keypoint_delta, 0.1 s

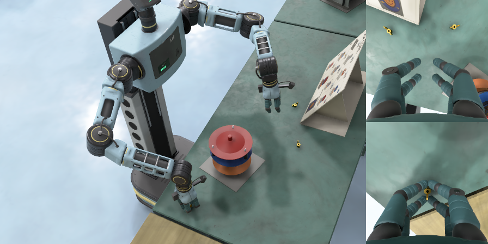R -167 1471 883, -1 100 0, 53 0 -85, 0, tips 19 -5 131, 19 9 131, -19 8 130, -19 -7 131. L 205 1355 1254, 13 99 -3, -17 0 -99, 22, tips 19 19 131, 19 -19 131, -19 -19 131, -19 19 131. Base. Camera 2292, -9 74 66, 99 13 0

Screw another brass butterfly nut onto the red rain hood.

R500500500498500504502500496t500504498i500492497m500493497r500506497 L543523533498502513480501505t500500500i500500500m500500500r500500500
